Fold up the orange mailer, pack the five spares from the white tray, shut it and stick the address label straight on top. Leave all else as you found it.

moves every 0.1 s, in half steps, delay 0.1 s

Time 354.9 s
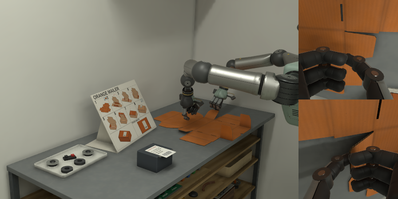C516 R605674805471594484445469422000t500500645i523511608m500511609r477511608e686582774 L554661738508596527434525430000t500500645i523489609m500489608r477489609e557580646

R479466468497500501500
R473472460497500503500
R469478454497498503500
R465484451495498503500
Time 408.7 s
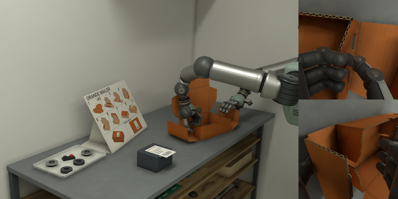C516 R614665754444570455446428456103t500437645i523558647m500558647r477558647e725587780 L558671716529596502427523436000t500500645i523489609m500489608r477489608e558575646

R482466484496500505500t500516502i500492501m500493501r500492501
R476468482496500505500i500492500m500492500r500492500 Li500499502
R473474479496500505500t500496498i500505499m500505499r500505499 Lr500500503
R474480477496500505500t500494498i500505499m500504499r500505499
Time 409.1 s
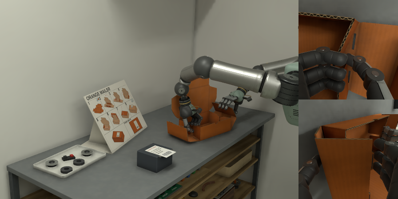C516 R610658751442566453448425458085t500448647i523550648m500550648r477550648e725586780 L558671716529596502427523436000t500500645i523489608m500489608r477489608e558575646

R479490481496500505500t500496498e484496499
R484494484i500498499m500498499r500498499e485496500 Li500500503
R487498487t500508500i500499500m500499500r500498500
R489502490t500511501i500498500m500498500r500498500
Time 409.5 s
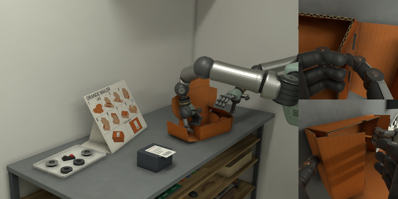C516 R606655748440563452451423460095t500440645i523554647m500553647r477554647e723585780 L558671716529596502427523436000t500500645i523488608m500489608r477489608e558575646

R493506496
R498506499t500508500i500498500m500498500r500498500
R502508501t500506500 Li500500503
R502508501501500498500t500505500i500498500m500498500r500498500
